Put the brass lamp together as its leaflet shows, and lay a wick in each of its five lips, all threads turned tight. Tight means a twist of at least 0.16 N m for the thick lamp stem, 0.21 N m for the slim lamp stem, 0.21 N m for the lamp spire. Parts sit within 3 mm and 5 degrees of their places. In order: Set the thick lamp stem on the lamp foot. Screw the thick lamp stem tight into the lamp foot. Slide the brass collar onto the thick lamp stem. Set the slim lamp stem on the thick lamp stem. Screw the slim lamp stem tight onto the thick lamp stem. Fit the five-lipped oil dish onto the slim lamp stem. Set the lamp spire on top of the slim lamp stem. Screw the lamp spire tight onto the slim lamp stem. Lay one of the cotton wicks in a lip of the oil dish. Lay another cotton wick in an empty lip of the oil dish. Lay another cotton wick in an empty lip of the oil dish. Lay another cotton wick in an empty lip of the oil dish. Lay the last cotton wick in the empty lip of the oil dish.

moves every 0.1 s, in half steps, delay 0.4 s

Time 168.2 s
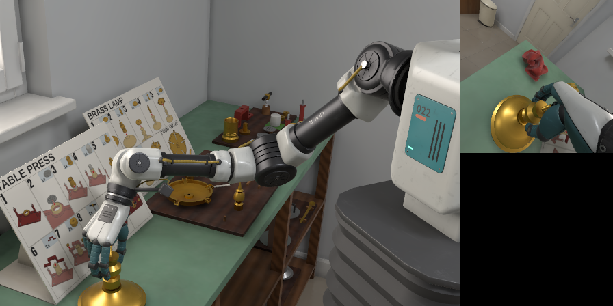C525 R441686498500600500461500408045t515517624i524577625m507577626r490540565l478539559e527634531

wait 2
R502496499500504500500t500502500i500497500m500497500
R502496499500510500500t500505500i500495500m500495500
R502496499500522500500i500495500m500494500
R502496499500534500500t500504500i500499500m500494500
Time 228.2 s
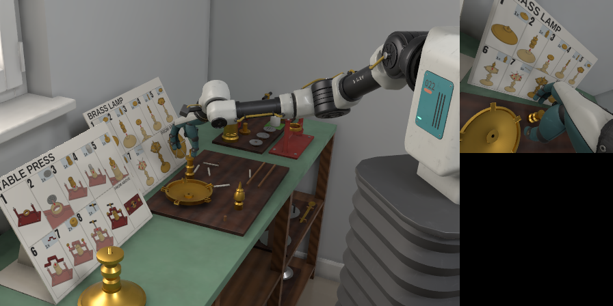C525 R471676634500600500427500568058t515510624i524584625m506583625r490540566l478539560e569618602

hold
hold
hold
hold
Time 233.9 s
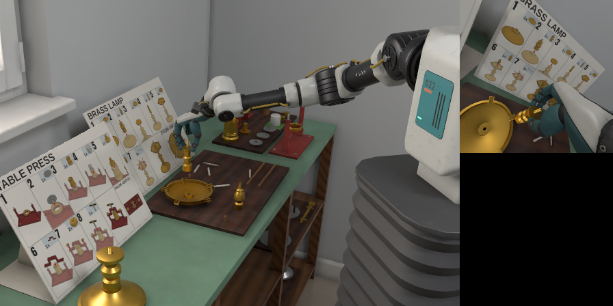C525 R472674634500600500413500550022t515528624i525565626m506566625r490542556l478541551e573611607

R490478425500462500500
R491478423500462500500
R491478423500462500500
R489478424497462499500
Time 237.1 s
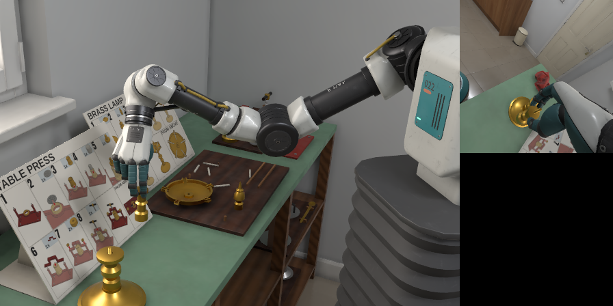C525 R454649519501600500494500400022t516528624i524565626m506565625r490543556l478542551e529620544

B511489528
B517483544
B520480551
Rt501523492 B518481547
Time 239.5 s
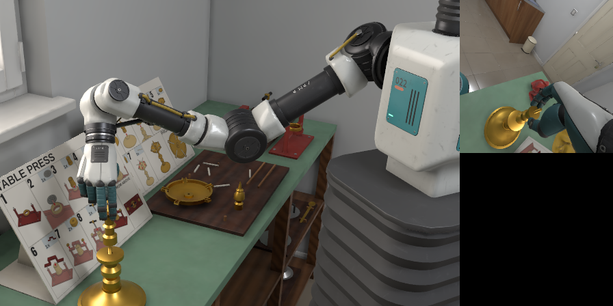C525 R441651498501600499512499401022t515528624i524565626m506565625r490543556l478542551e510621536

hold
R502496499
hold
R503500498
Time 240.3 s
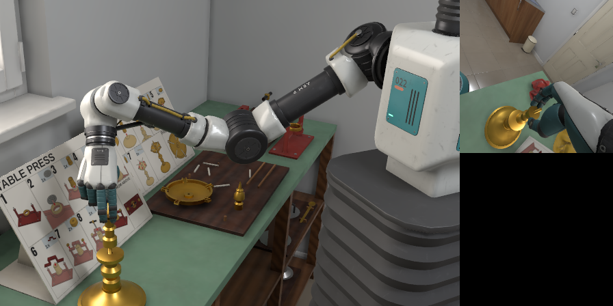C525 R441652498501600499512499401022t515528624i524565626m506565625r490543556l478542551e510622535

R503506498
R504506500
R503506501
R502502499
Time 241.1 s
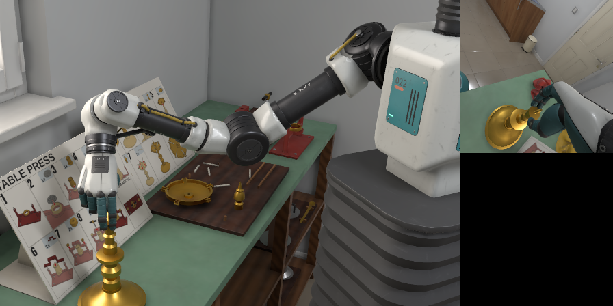C525 R441657498501600499512499401022t515528624i523565626m506565625r490543556l478542551e511623535

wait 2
R503494498501504502500t503521493i499487495m500492497
R502494499502510503500t502519494i499488496m500493498
R502494499499520503500t502517495i499489496m500494498
R503494498498534501500t502515496i498490497m500495499
R503494501500550500500i498491497
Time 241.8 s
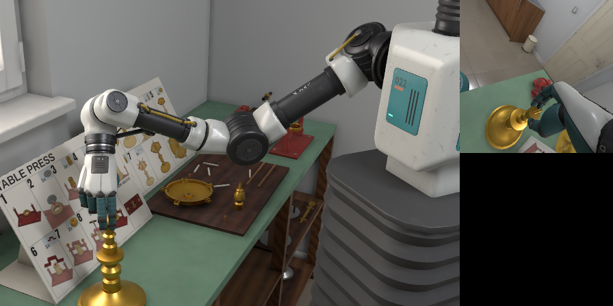C525 R441657498501600500512499401022t515528624i523565626m506565625r490543556l478542551e511623535

R502494499501564502500t503514496m500496498
R503496498501582502500
R503496498500596500500t502513496
R503496498500602500500t502513497m500496499
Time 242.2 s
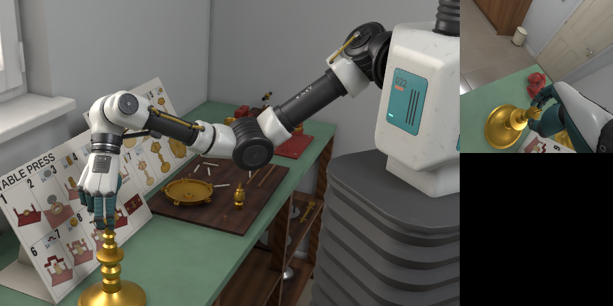C525 R441657497500600500492500400023t514527624i524565625m506566625r490543556l478542551e514627537

R503496498500604500500
R503494498500602500500i499491498
R503494498500602500500t502512497
R503496498502602499500
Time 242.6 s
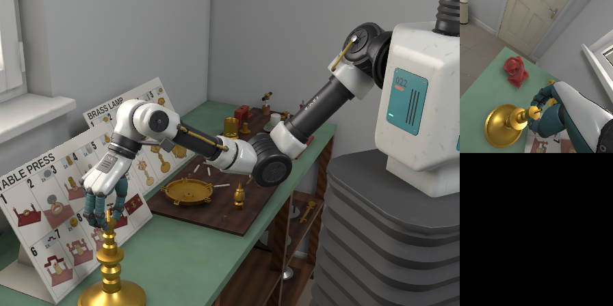C525 R441657498500600500435500424023t515527624i524565625m506566625r490543556l478542551e524637537

R503496498502598499500i498491497
R503494496503576501500
R503494498503550501500
R503494498502536499500
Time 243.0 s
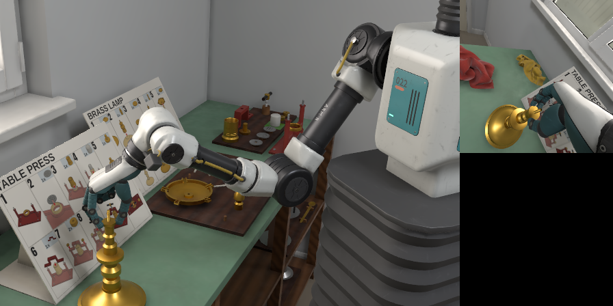C525 R441657497500600499401500490023t514528624i524565626m506566625r490543556l478542551e534641523

R503494498502534499500
R503494498500534500500
R503494498500538500500
R503496498499560498500
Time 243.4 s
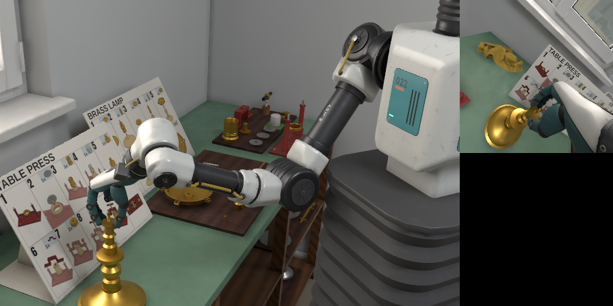C525 R441657497499600500408499539023t514527624i524565625m506566625r490543556l478542551e535638512

R503496498499584498500
R503496496500584500500
R503494498500570500500
R503494498500542500500t504512497m500495498
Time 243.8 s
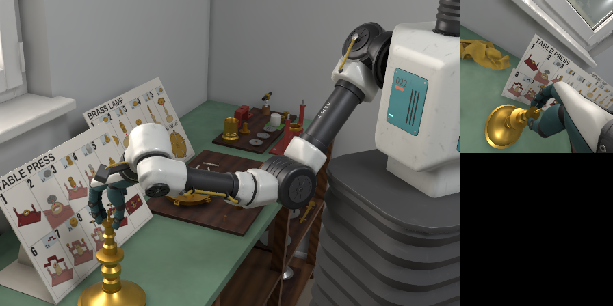C525 R441657497500600500423500564023t514528624i524565625m506566625r490543556l478542551e533635508

hold
R504494500500502500500
hold
R503496498t502509498i499493498m500496499
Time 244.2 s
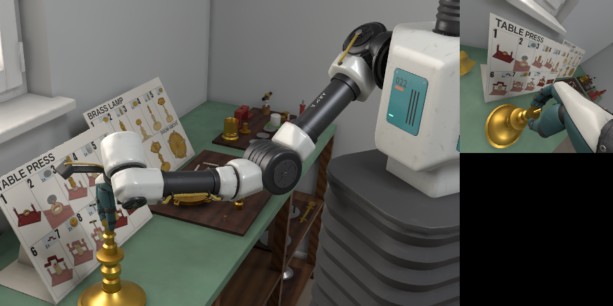C525 R441657497500600500468500595023t514528624i524565625m506566625r490543556l478542551e524624502

R501496497500498500500t500503500i500498500m500499500
R501496497500494500500t499499500i500501500m500501500
R502498499500482500500t500497500i500503500m500503500
R503498498500470500500t500497500i500503500m500503500
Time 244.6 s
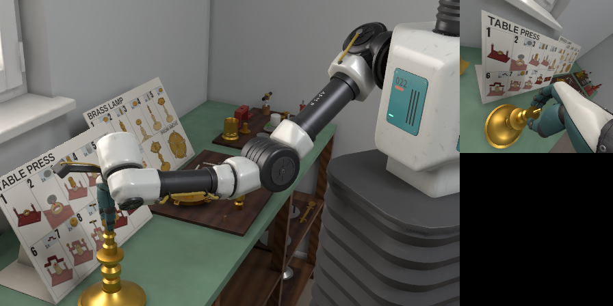C525 R441657497500600500471500596023t515527624i524565625m506566625r490543556l478542551e522622502

R503498498500452500500
R504498500500432500500
R505498502500412500500
R505498502500398500500i500501500
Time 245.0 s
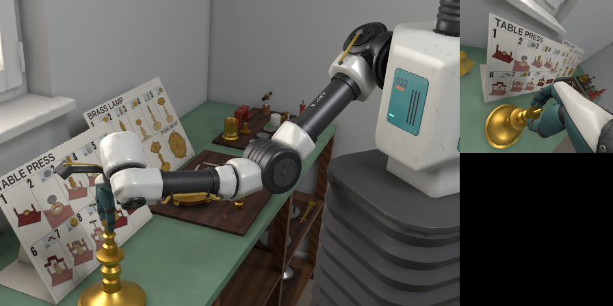C525 R441657497500600500462500593028t515525624i524568626m506568625r490543556l478542551e523623502

R504496503500392500500r500498502l500499501
R503496501500390500500r500498506l501498505
R503496501500390500500r500500505l500499504
R503498501500390500500r500500503l500499503
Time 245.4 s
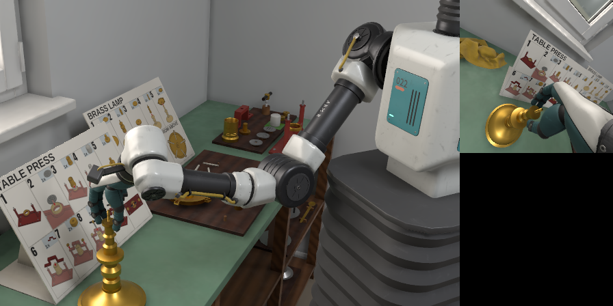C525 R441657497500600500419500559031t515524625i524569626m506570625r490543556l478542551e532633507

R503498501498390501500r500500502l500500502
R503496501498390501500r500500502
R503496501500390500500r500501503l501500502
R502496499499390498500r500500502
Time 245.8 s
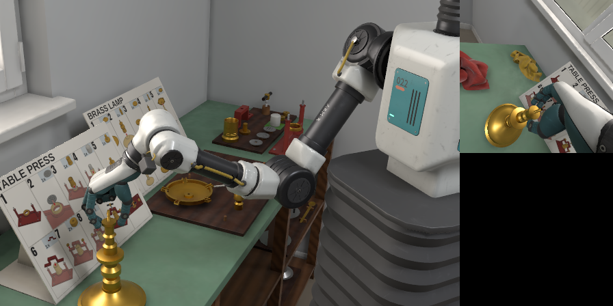C525 R441657497500600500402500481031t515524625i524570626m506570625r490541561l478540555e535641520

R500496500499390498500r500500502l500500502
R500496500499394498500l500500502
R502494499499406498500r500499501
R504494500499424498500r500499501
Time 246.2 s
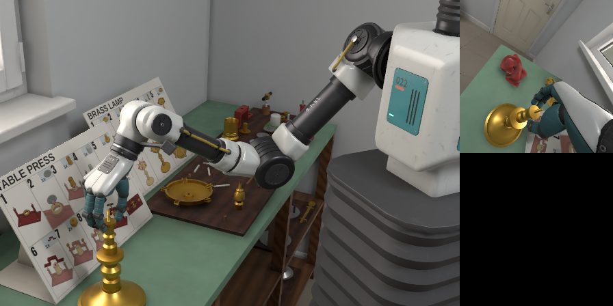C525 R441657498499600501447500415031t515524625i524570626m506570625r490541563l478540557e526638536

R504494500500456500500
R504494500500486500500
hold
R503496501500500500500
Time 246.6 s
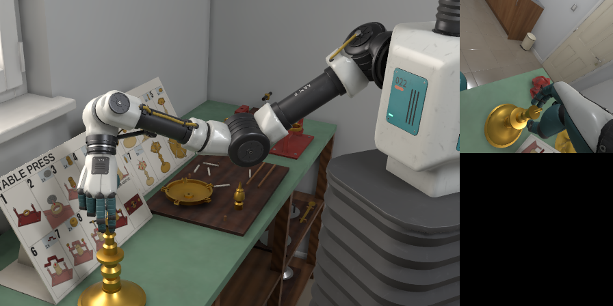C525 R440657498500600500517500401031t515524625i524570626m506570625r490541565l478540559e511624535

hold
R503498498
hold
Rt500506500i500493500m500495500
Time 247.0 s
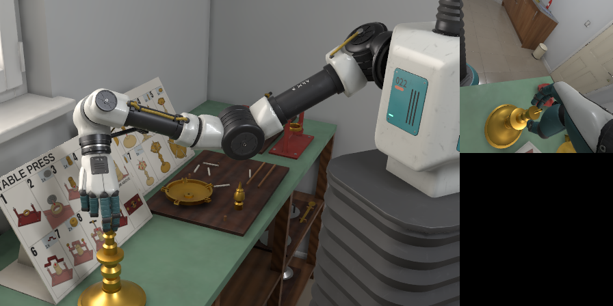C525 R441657498500600500529500404031t515524625i524570626m506570625r490540566l478540559e508618532

R503496501500504500500
R503496501500510500500t500506500i500493500m500495500
R503496498500522500500t500502499i499497499m500499499
R503498498501534502500t501507498i499495498m500497498r500500499
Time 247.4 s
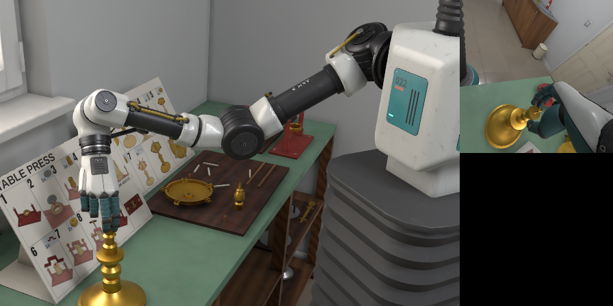C525 R441657498500600500529500404031t515524625i524570626m506570625r490540566l478540559e508618532

R503498501501552502500t502513497i498493498m500495498r500500497l501500498
R503496501500568500500t503515496i499492498m500494498
R504496500500586500500r500500497l501501497
R504498500500602500500r500500497
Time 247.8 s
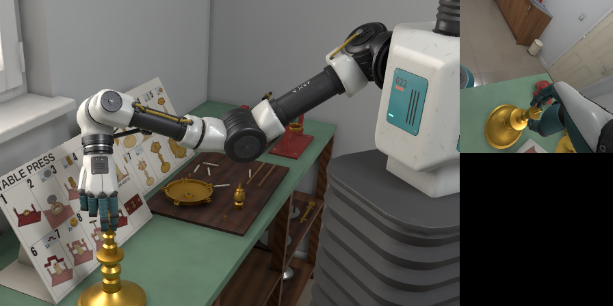C525 R441657497500600500518500402025t514526625i524565626m506567626r490540566l478540559e509620534

R503498498500608500500l501500498
R503496498500608500500r500500497l500500498
R503496498500610500500
R503498498502608499500r500501497l500500498
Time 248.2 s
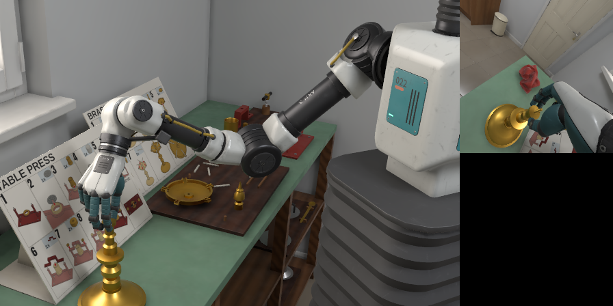C525 R441657498500600500463500407023t514528624i525566626m506566625r490540562l479540556e518632539

R503498498502608499500
R503498498502608499500i498491497r500501498l500501498
R503498496502608499500
R503498496502608499500
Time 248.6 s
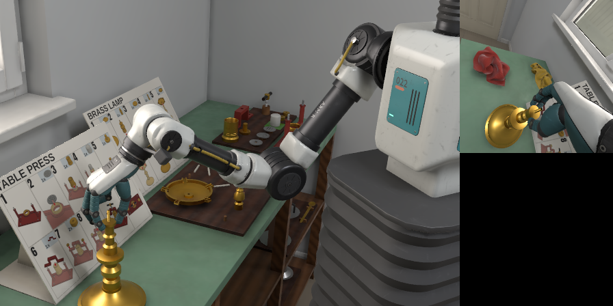C525 R441657498500600499407500463023t515528624i525566626m506566625r490540559l479540554e531641530

R503496496502608499500r500501499l500501499
R503496498502608499500
R503496498502594499500
R503496498502574499500t503513497r500501499
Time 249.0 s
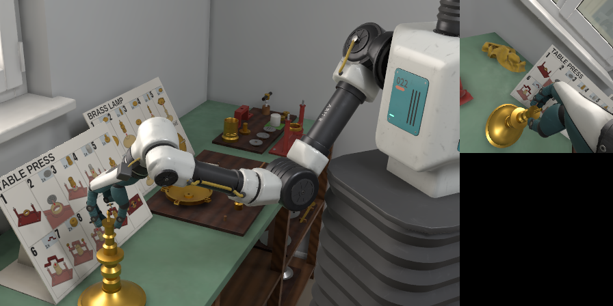C525 R441657497500600499409500541023t514528624i525565626m506566625r490541557l478541552e535638513

R503494498500544500500
hold
R504496500500502500500
hold
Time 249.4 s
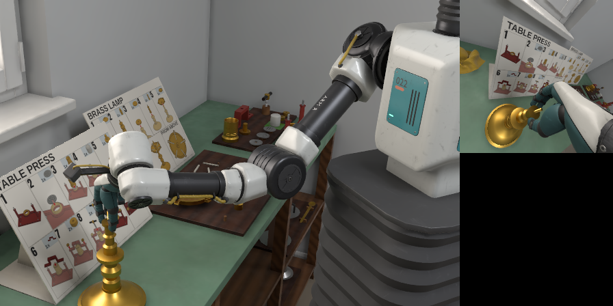C525 R441657497500600500459500591023t514528624i525565626m506566625r490542556l478542551e526627503

hold
R503496498500498500500t501510498i498493499m500496499
R503496498500494500500t500503499i499498499m500499499
R504496500500484500500t500499500i500501500m500501500
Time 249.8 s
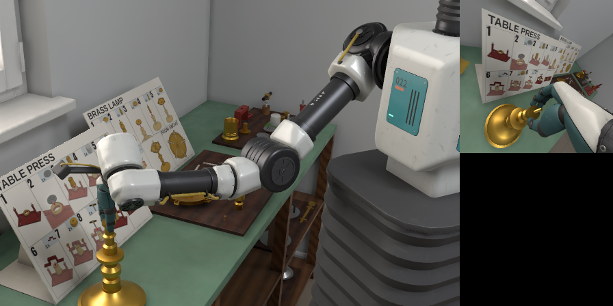C525 R441657497500600500471500596023t515528624i525566626m506566625r490543556l478542551e522622502

R504496500500470500500t500497500i500503500m500503500
R502496499498450501500t500496500i500503500m500504500
R502496499498432501500
R503496501501412502500t500498500
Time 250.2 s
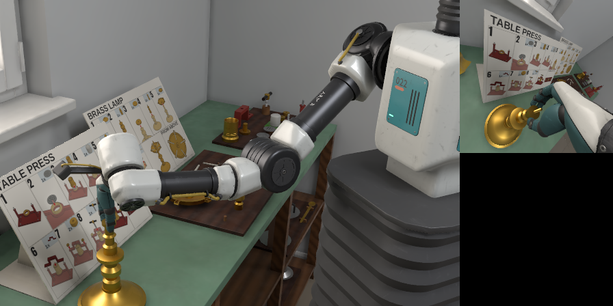C525 R441657497500600500468500595024t515527624i524567626m506567625r490543556l478542551e523622502

R504496503501398502500i500501500m500499500r500500503l501498503
R504498503500390500500m500499500r500499504l500499503
R503496501500390500500i499500500r500498507l500499504
R502496499501390502500r500499504l500499502
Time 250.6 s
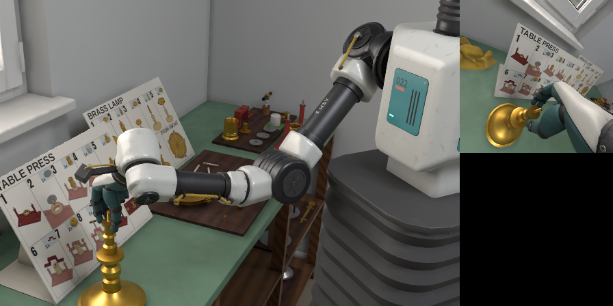C525 R441657497500600499432501574032t516524624i524570626m506570625r490543556l478542551e529630505

R502496499500392500500m500501500r499500504l501498504
R502498499500388500500r500500502
R502496499500390500500r500500502
R503496501499390498500r500500502l500500502
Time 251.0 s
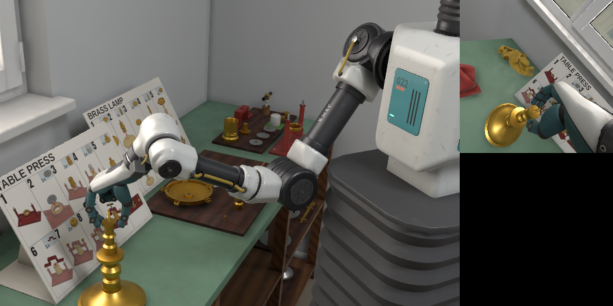C525 R441657498500600500400500502032t515523624i524570626m506570625r490541561l478541555e536640516

R501496502499390498500r500500502
R501496502499390498500r500499501
R502496499499394498500r500499501
R502494499499406498500
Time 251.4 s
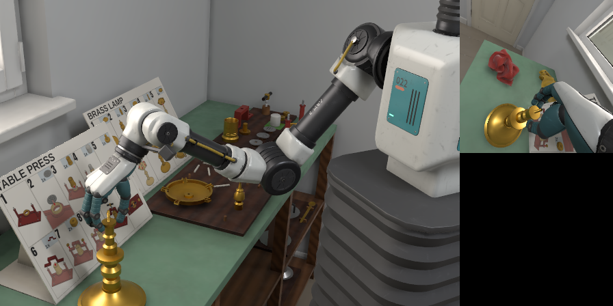C525 R441657498499600501430500428032t515523624i524570626m506570625r490541564l479539558e529640533

R502494499499426498500
R504494500499456498500
R506494499500484500500
hold
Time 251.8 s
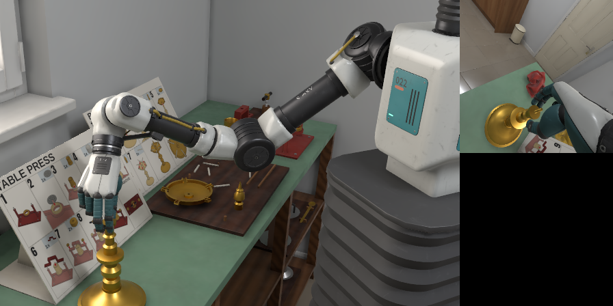C525 R440658498499600500503500400032t515523624i524570626m506570625r490540566l478539559e514627537

hold
hold
R502498499
R502498499500502500500t500505500i500494500m500495500
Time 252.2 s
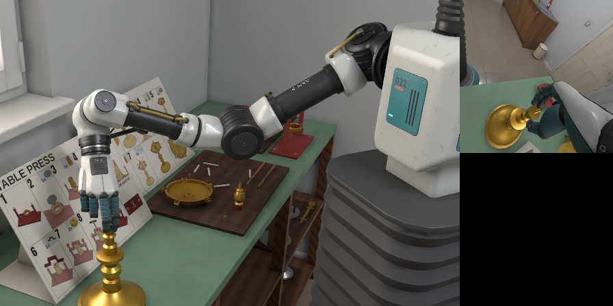C525 R441657498500600500530500405032t515523624i523570626m506570625r490540566l478539559e507618532

R502496499500506500500
R503496501501516502500t499505500i500494500
R503496501501528502500t499500500i500499499m500495500
R503496501500542500500t500505499i499496499m500498500r500500499
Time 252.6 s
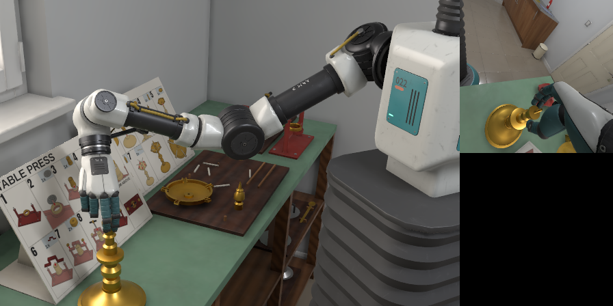C525 R441657498500600500529500404032t515523624i523570626m506570625r490540566l478539559e507618532

R503498501500560500500t502510497i499493498m500496498r500500497l501501498
R503498501500578500500t503515496i499491498m500495497
R504498500500594500500t502513497r500500497l501500497
R504498500500604500500t502512497m500494498r500500497l500500498
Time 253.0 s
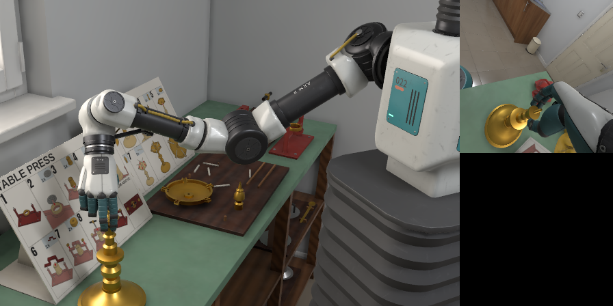C525 R441657498500600500514500401026t514526625i524566626m506566626r490540566l478539559e510621534

R503498498500608500500r500500497l500500498
R503498498501608502500r500500497l500500498
R503498498501610502500
R503498498502608499500t503512497r500501497l501501498
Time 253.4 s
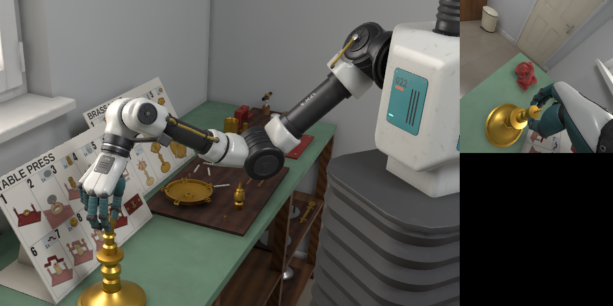C525 R441657498500600500454500411023t515528624i525566626m506566625r490540563l479540557e520633539

R503498498502610499500
R503498498502610499500r500501497l500501498
R503498496502608499500
R503498496502610499500
